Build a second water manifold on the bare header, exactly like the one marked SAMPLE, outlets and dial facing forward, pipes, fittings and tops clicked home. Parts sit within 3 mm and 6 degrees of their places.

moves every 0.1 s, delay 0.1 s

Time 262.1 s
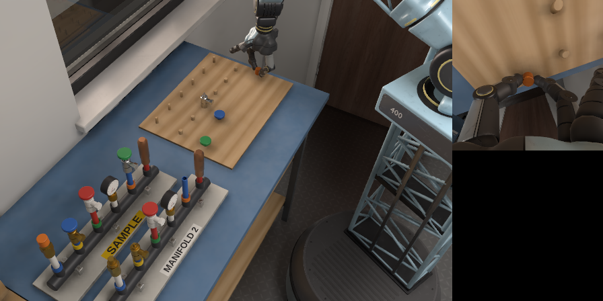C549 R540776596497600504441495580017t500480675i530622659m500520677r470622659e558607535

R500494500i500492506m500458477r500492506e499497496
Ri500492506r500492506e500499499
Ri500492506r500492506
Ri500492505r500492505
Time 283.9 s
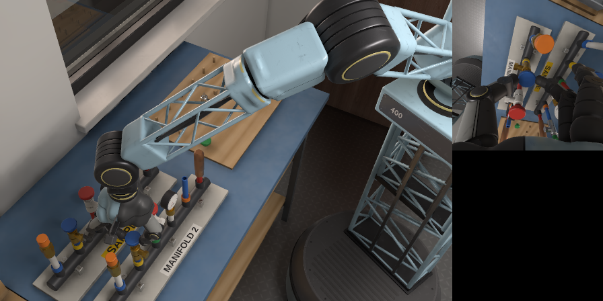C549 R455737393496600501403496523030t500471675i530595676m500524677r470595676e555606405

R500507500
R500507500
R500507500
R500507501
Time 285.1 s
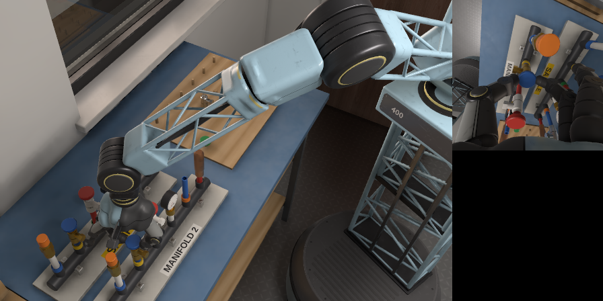C549 R455742393496600500403496523030t500472674i530595676m500525677r470595676e553608405

R500497500
R500496500
R500496500
hold
hold
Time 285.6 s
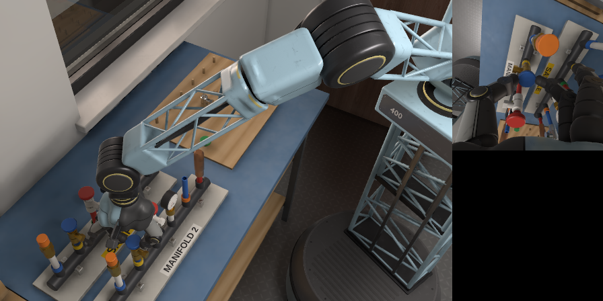C549 R455741393496600501403496523030t500471675i530595676m500525677r470595676e554607405

R500498500t500515495m500477491
R500499500t500501500m500499500
Rt500499500m500501500
hold
Rt500500499
R501499501t500500499m500500499
R501491501t500496500i500502499m500504500r500502499
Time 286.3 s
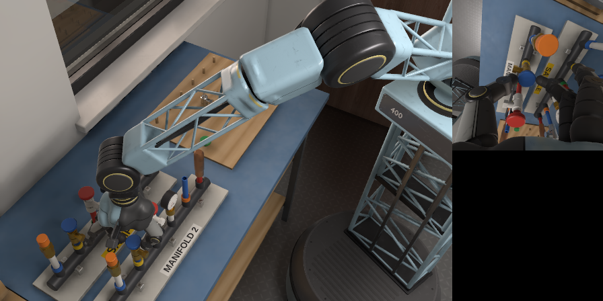C549 R455741393496600501403496523035t500468675i530595676m500527678r470595676e554607405

R501481502t500490500i500515492m500511500r500515492
R502471506500501500500t500487501i500517491m500514501r500520489
R503466512t500491501i500517490m500510501r500520488e511479506
R506466524500501500500t500496501i500516489m500505500r500516489e512475511
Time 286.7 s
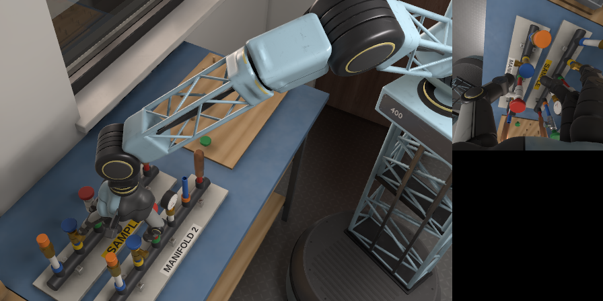C549 R455729395495600501403495524058t500458675i530610668m500539678r470613666e557600407

R510470536500502499500i500513490r500510491e511472516
R512478546500502499500i500509492r500506494e508474520
R512488550500502499500i500504496r500504496
R513498551500503500500i500505496r500505496
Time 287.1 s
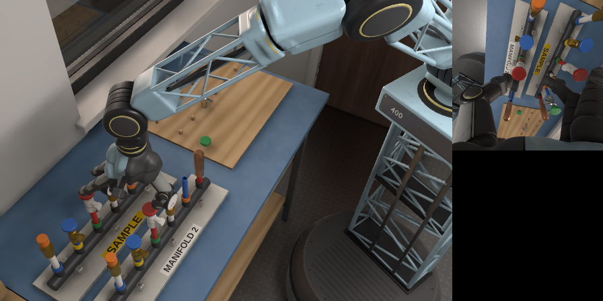C549 R460720414496600500404496526060t500457676i530620661m500540678r470619662e561589415

R513502552500503500500i500505496
R514506552500502499500i500505496r500505496
R513508551501502499500i500501499r500502498
R513510551501503500500
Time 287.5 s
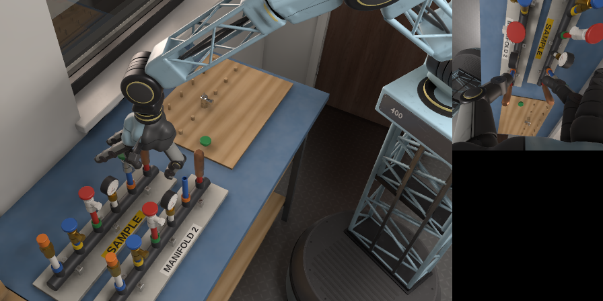C549 R466722437496600501405496530060t500457676i530625657m500541678r470624658e561583425

R513511550500503500500r500501499
R513512551500503500500
R513513551r500503497
R513514550501502500500e493500521
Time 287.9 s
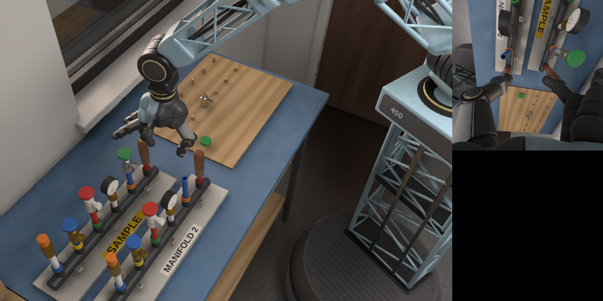C549 R471728459495600501406495534060t500457676i530625657m500541678r470623659e558581436

R513513550501503500500e492502521
R513513550500503500500e491502524
R514513550500503500500e491502527
R513513550
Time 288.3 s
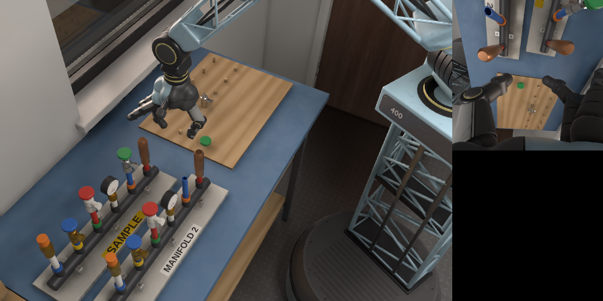C549 R476733481495600501407495538060t500457676i530625657m500541678r470622659e554582447

R513514550500502500500
R513514550500503500500
R513513550500503500500
R513512550501503500500
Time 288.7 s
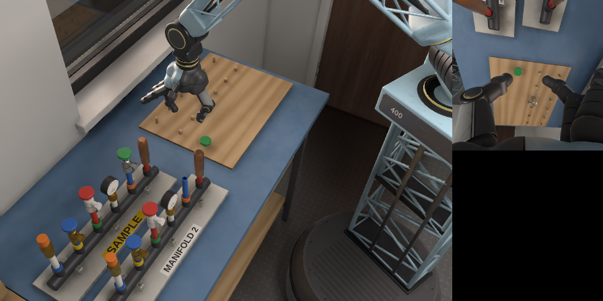C549 R482740503496600501409496541060t500457676i530625657m500541678r470622659e550584461

R513513550501503500500
R513514550500502500500
R513513550500502500500
R513513550500503501500
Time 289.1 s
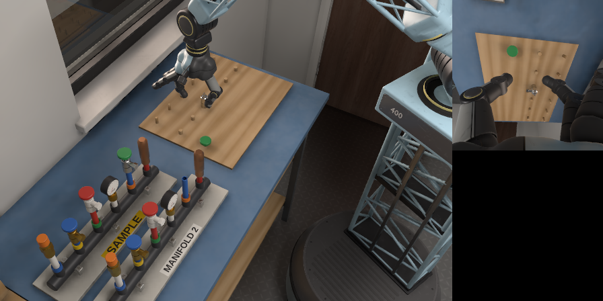C549 R487745525496600502410496544060t500457676i530625657m500541678r470622659e547588476

R512514547500503501500
R511516543501502500500
R509517537501502500500e494515523
R508519527e494516520
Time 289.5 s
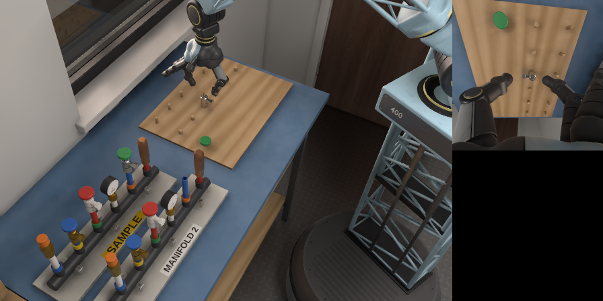C549 R492753544496600502412495547060t500457676i530625657m500541678r470622659e545594489

R506519520e495514517
R503517512
R501514506
R501509502
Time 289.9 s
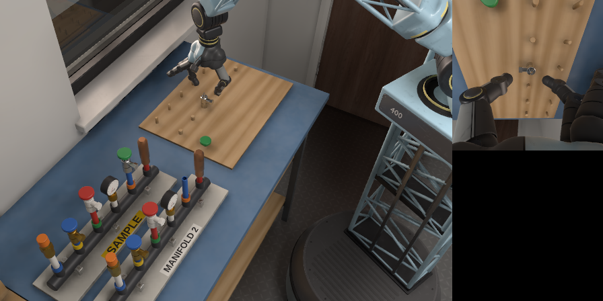C549 R493760550496600502412495548060t500457676i530625657m500541678r470622659e543599495

hold
hold
hold
R500508499
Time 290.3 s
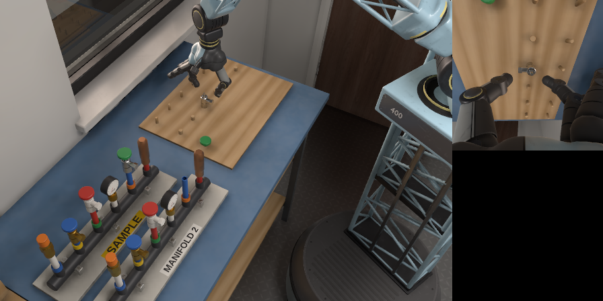C549 R493761551496600503412495548060t500457676i530625657m500541678r470622659e543600495

R500516500
R500521500
R500522500
R500519501
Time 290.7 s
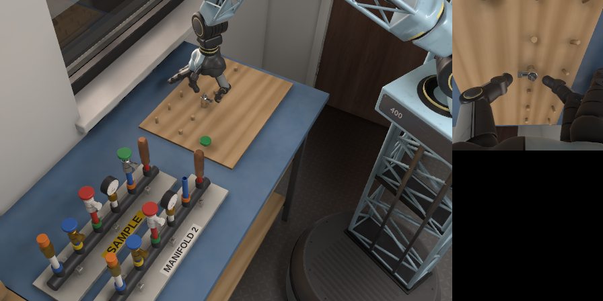C549 R493769551496600503412495548060t500457676i530625657m500541678r470622659e540605498

R500515500
R500507500
R500502499
hold
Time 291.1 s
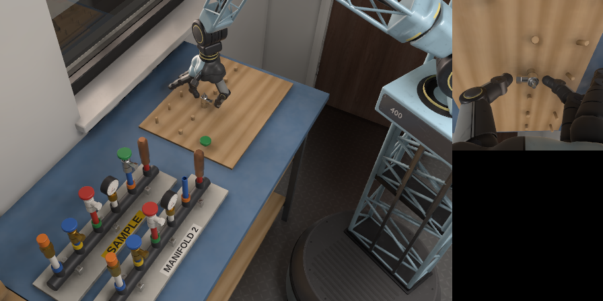C549 R493773551496600503412495548060t500457676i530625657m500541678r470622659e539608499

hold
R501501501t500502500m500498500r500502498
R501502501t500505500m500495500
R501502501t500505500
R500501500t500505500m500495500r500503497
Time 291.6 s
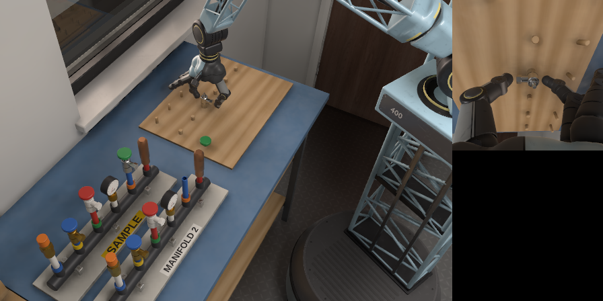C549 R493774551496600503412495548055t500460676i530625657m500538678r470621660e539609499

Rt500505500m500495500
Rt500505500m500495500
Rt500506500m500495500
R500499500t500506500m500495500
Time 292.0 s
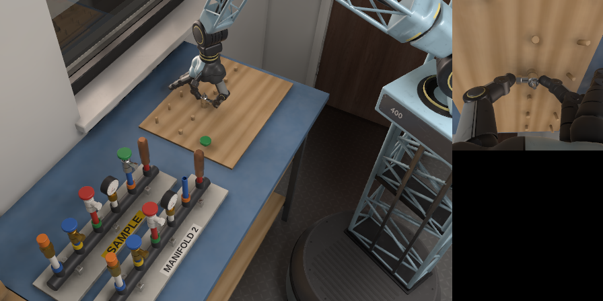C549 R493774551496600503412495548044t500465676i530625657m500533678r470621661e539609499

R500494500t500505498i500499500m500493498
R500488500t500516495i500496503m500475492r500501499
R501484500t500526490i500493506m500459482r500497502
R501484500t500530488i500492506m500455479r500494505
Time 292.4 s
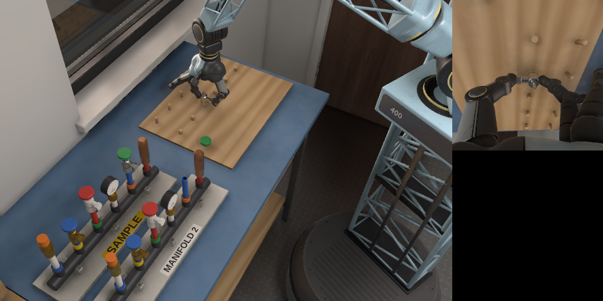C549 R493771551496600503412495548040t500467676i530622659m500531678r470620661e540606498

R500486500t500531488i500492506m500455479r500493505
R499489499i500492506r500495503
R499493499i500492505r500496503
R500497500i500492505r500493504
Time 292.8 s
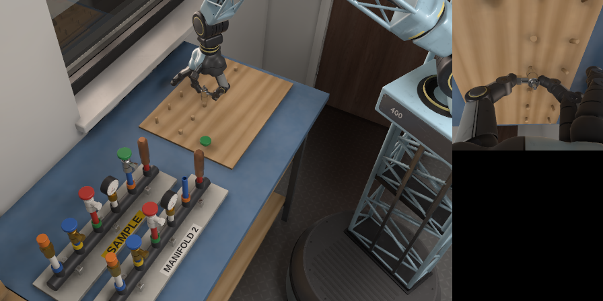C549 R493765551496600503412495548038t500468675i530613666m500530678r470610668e541602497

Ri500492505r500493504
Ri500492505r500496502
R500498500i500492505r500495502
R500491499t500530489i500491504r500495503
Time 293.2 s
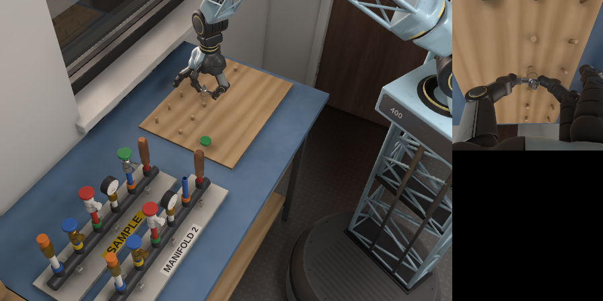C549 R493765551496600503412495548038t500468675i530603672m500530678r470604672e541602497

R500482496
R500473490i500495502r500495502
R499468482r500498501
R497467472
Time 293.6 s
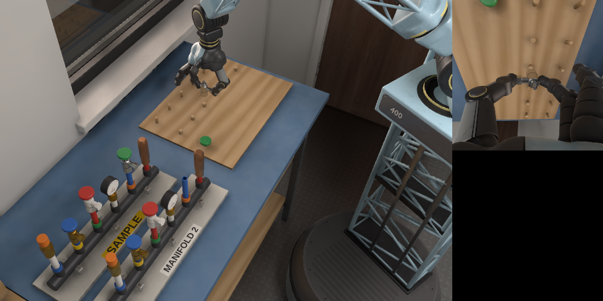C549 R493756548495600503412495548038t500469675i530595676m500530678r470598675e545594491

R497468464r500497501e510476465
R496471458r500498501e510478461
R496475454
R496479452r500499500
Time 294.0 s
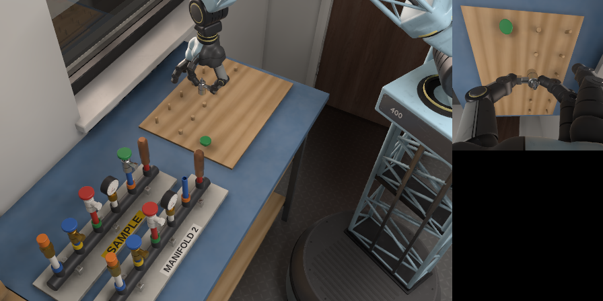C549 R491743532495600503412494548038t500469675i530594676m500530678r470596676e550584476

R496481451
R496483451500499500500
R495484451
R495484451
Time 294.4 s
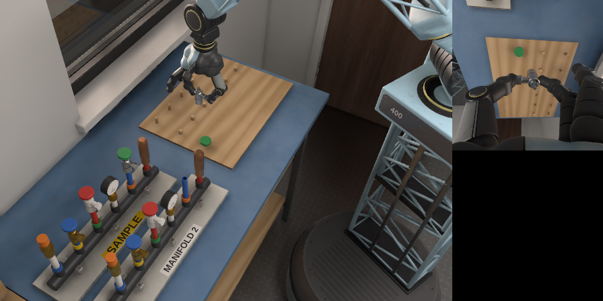C549 R490735510495600503412494547038t500469675i530594676m500530678r470594676e556578462

R495485450
R496484450501500500500
R496485450
R496485450
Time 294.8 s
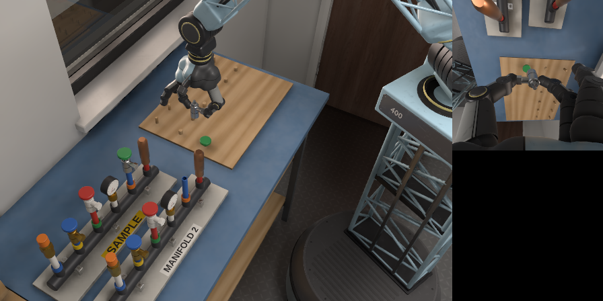C549 R488728488494600504412493547038t500469675i530594676m500530678r470594676e563573447

R495485451
R495486450500499500500e514496469
R496487450e514498470
R496491450
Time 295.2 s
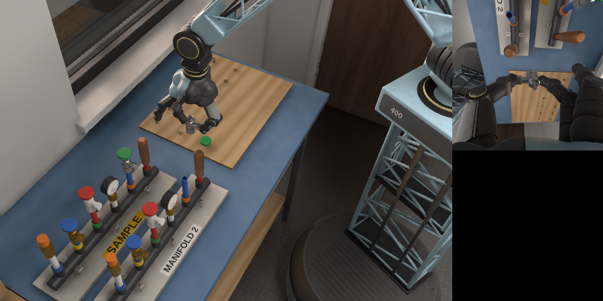C549 R486722467494600504412493546038t500469675i530594676m500530678r470594676e569571434

R496495452
R495502457500499500500
R496509462
R498516473
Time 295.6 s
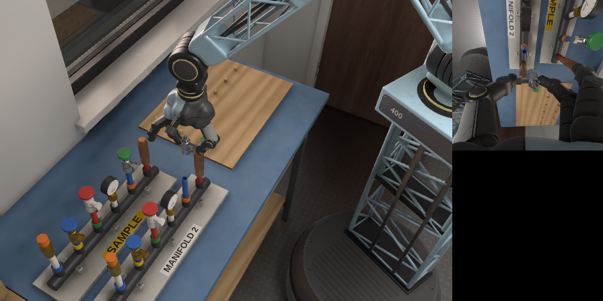C549 R485721446494600504411493546038t500469675i530594676m500530678r470594676e572574424

R498519483
R499518491
R500515496
R500508499
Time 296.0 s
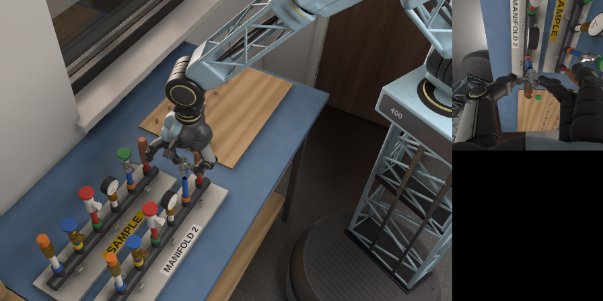C549 R484729439495600504411493546038t500469675i530594676m500530678r470594676e568578421

hold
hold
hold
R501504500
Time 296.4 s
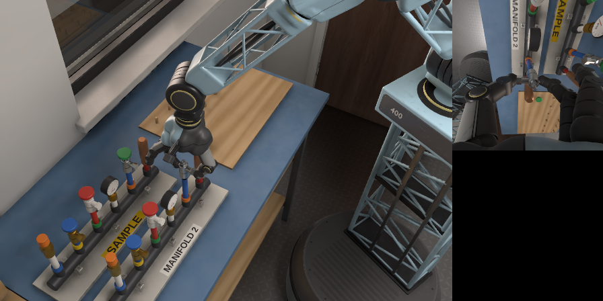C549 R484731439494600504411493546038t500469675i530594676m500530678r470594676e568578421

R501507501
R500507501
R500506500
R500506500
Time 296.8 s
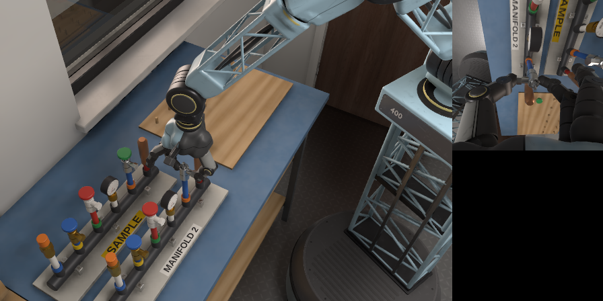C549 R484734439495600504411493546038t500469675i530594676m500530678r470595676e566580421

R500507500
R500507501
R500508500
R500509500
